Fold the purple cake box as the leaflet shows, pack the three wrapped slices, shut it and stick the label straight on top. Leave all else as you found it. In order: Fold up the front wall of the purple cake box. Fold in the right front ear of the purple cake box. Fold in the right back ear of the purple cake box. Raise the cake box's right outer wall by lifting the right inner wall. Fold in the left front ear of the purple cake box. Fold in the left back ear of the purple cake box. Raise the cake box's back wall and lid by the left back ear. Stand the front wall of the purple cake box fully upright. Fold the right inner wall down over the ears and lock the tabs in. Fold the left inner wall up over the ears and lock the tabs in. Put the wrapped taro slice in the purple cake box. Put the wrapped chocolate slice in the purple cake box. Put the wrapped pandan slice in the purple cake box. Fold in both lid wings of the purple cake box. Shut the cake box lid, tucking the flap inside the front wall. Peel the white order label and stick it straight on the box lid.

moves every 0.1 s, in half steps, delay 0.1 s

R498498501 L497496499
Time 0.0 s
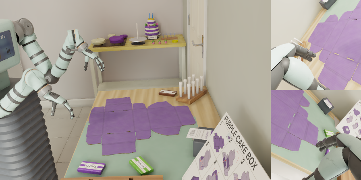C524 R409651534500600500595500469081t513490603i518589604m503590605e325646541 L435631625500600500405500531081t513510603i518411604m503410605e369644644

R494496508499498498500e495502491 L499498490500506500500e505500513
R486492522500494494500e485506480 L502502474500518500500e513498531
R481490532499490492500e479506471 L504504463500528500500e521494548
R482490534500488494500e482504468 L503506454500534500500e528488556
R482492534500490494500e486502467 L503508448498538501500e531482553
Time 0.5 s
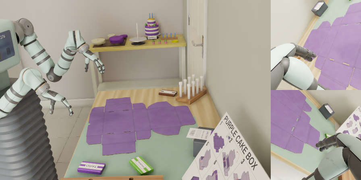C524 R406649539504600499596496474081t513490603i518589604m503590605e322648537 L436632619500600501411500546081t513510603i518411604m503410605e372643650

R481492532500490494500e486502465 L505508447498538501500e529484528
R481492532500490494500e489500463 L505506447497538499500
R481492532500490494500e492498465 L504506446497538499500
R481490532499490492500e494496464 L504506444500538500500
R481490532499490492500e498494463 L504506446500538500500
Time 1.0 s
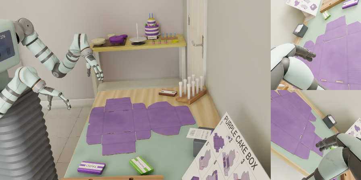C524 R402648548511599499598489483081t513490603i518589604m503590605e319648528 L438635604500600501433500574081t513510603i518411604m503410605e379639655

R481490532500488494500e500492464 L505506447497538499500
R482492534500488494500e500494475 L505508447497538499500
R482492534500490494500e496498489 L506508449500536500500
R483490531500490494500 L503506448500536500500
R483492531500490494500 L503504448497538499500e529476479
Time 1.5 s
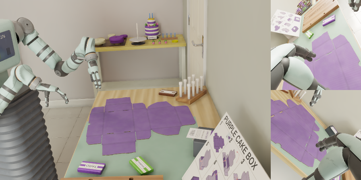C524 R398646558518598499598482493081t513490603i518589604m503590605e318646520 L440638589500600501464499593081t513510603i518411604m503410605e385635649

R482492534500490494500 L505506447497538499500e535470486
R481492532500490494500 L506508449500536500500e533470478
R483492529500490494500 L504506452500534500500e529470473
R488494521501494496500 L503504459499528498500e524472479
R494496508499498498500 L501502472499520498500e519476487
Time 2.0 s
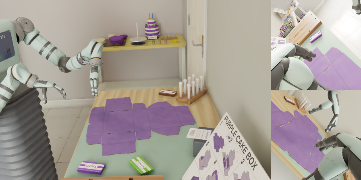C524 R393644566524597501597476502081t513490603i518589604m503590605e316647521 L442641575500600501498499600081t513510603i518411604m503410605e394627642

L499500485498512501500e511486494
hold
hold
hold
hold
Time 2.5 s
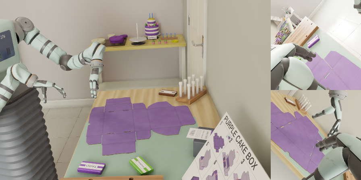C524 R393644567524597501597476503081t513490603i518589604m503590605e316647521 L442642572500600500506500600081t513510603i518411604m503410605e397624641

L498496501
R496494499 L498494501
hold
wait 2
B503498505
B511493517
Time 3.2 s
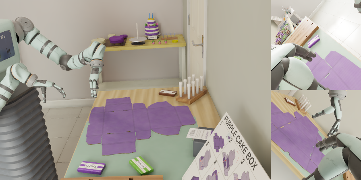C524 R393644566524597501597476503081t513490603i518589604m503590605e316647521 L442641572500600500506500600081t513510603i518411604m503410605e397624641

L499498498 B522486533
B532481548
B539477558
B543475564
B544475565
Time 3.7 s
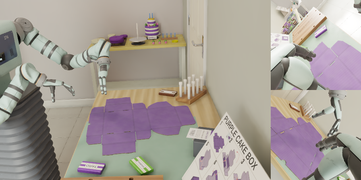C524 R407644567524597504596476517081t513490603i518589604m503590605e337647510 L454641579500600500492500600081t513510603i518411604m503410605e400623640

B541476561
B535479553
B526485540
B516491524
hold
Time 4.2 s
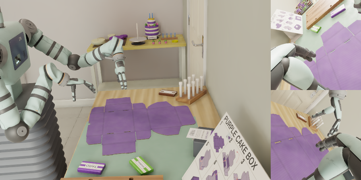C524 R429644570522597509590476537081t513490603i518589604m503590605e372647501 L473642592500600500471500596081t513510603i518411604m503410605e405624641

hold
hold
hold
R506500498
hold
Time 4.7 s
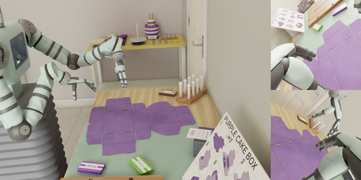C524 R429643571523597509589476538081t513490603i518589604m503590605e374647500 L473641594500600500469500595081t513510603i518411604m503410605e406624641

hold
hold
hold
R496498501 L496498501
R500510500e502512499 L500510500e507502519
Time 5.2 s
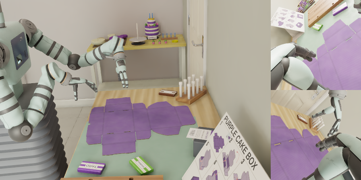C524 R430644571522597509589476538081t513490603i518589604m503590605e375647500 L473641594500600500469500595081t513510603i518411604m503410605e406624641

R499526498e503528501 L499526498e513512538
R499540498e503544501 L500542500e514524542
R500548500e502548499 L500548500e513530538
R498548501500500500500e502548499 L498548501e513532531
R498542501e503546501 L498542501e512530528
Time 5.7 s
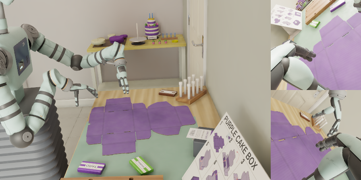C524 R430653571522597509589476538081t513490603i518589604m503590605e375655500 L474651594500600500469500595081t513510603i518411604m503410605e408628650

R497536499e504544505 L497534499e514528523
R497536499e503544503 L496534499e514528523
R497536499e504544505 L498536501e515526524
R498534501e505546507 L500532500e517522526
R498526501e506546513 L497522499e521518529
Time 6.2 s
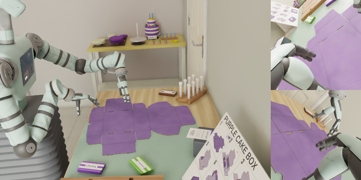C524 R430665571522597509589476538081t513490603i518589604m503590605e375668500 L474663594500600500469500595081t513510603i518411604m503410605e412637657

Re507536514 L496508499e520502527
Le512492515
L497494499
hold
hold
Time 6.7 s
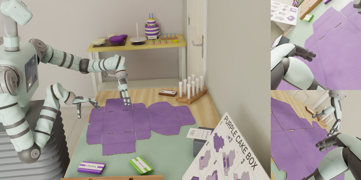C524 R430668571522597509589476538081t513490603i518589604m503590605e376675503 L474666594500600500469500595081t513510603i518411604m503410605e415638663

hold
Rm500499500
Ri498500500m500484499 L498498501
Ri496500500m500463488
Ri496500500m501452468
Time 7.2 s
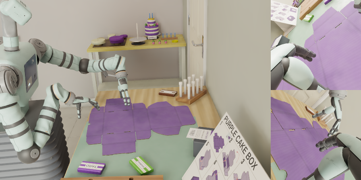C524 R430669571522597509589476538081t513490603i518589604m503586605e376675503 L474666594500600500469500595081t513510603i518411604m503410605e415638663

Ri497500500m502462463
Rm502482471
hold
Rm500498494
Rm500500496
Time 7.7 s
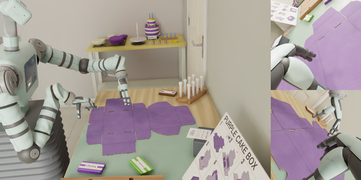C524 R430669571522597509589476538061t513489603i513589604m505537567e376675503 L473666594500600500469500595081t513510603i518411604m503410605e415638663

R497506499t500506501i499495501 L499514498
R497520499t500509500i499490498 L499542498
R499528498t500511495i500488494 L499558498
R499530498t500513488i500487487 L499560496
R499528498t500512487i500490488 L499552498
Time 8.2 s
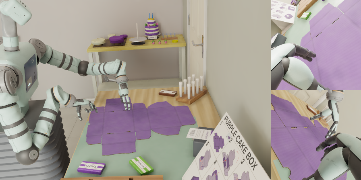C524 R430673571522597509589476538047t513498603i513578603m505537563e375675499 L474674594500600500469500595081t513510603i518411604m503410605e413642661

R497528499t500509494i500497499 L499538498
R497528499t500512498i501489498m500500498 L497526499
R499526498501500497500t500502498i500499498m500500499 L498520501
R499518498t500506498i501492496m500500499 L498514501
Rt500496498i500505498m500500501
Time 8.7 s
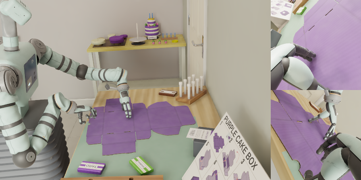C524 R430681571523597509589475538024t513514593i513564593m505537562e374674494 L474684593500600499469501595081t513510603i518411604m504410605e411646659

Ri500503500
hold
R500498500 Lm500500502
hold
R500502500e508498497 L497512499
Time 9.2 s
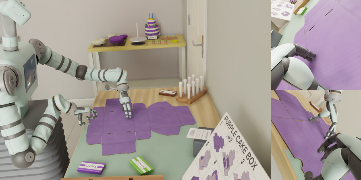C524 R430682571523597510589475538029t513511591i513568592m505537562e374674493 L474684593501600498469502595081t513511603i518411604m504410604e410646659

R504516501501500502500e510496492 L497516499505500502500
R508526499 L497518499
R510516499 Lm499500502
R513504500 L498518501
R515500501
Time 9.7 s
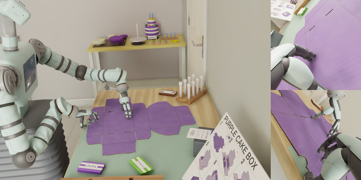C524 R431686571522597510589476538029t513510591i513568592m505537562e376673491 L474684593502600497469503595081t512511603i518411604m503411605e410647659

R516498499 Lt501499501
R512496498t499500500
R508494499500500500500t499502499
R506484500 Lt501499501
R508470499 Lm501501502
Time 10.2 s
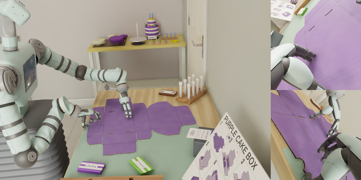C524 R434685571522597510589476538031t513509591i513568592m505537562e378673492 L474684593502600497469503595081t512511603i518411604m502409605e410647659

R513460500t499503498 Lt502499501
R515456501t499502499e521500522 Lm502502502
R522452501e528498524
R532452500t500499500 Lm502503501
R545458497
